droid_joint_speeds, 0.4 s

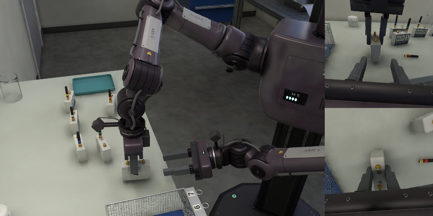R joints -38 126 29 102 -69 23 0, 471 -375 57, 0 0 -100, -80 -60 0, 24. L joints 89 -5 -125 98 24 -42 -87, 411 -300 47, 49 -85 -21, -87 -50 0, 50. Torso joints 566. Camera 1003 8 692, -73 -40 -56, -49 87 1

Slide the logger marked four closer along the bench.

[0.05, -0.14, 0.00, 0.25, -0.02, -0.15, 0.36, 1.00, -0.11, -0.15, 0.07, -0.33, -0.13, 0.13, 0.08, 0.55, 0.000]
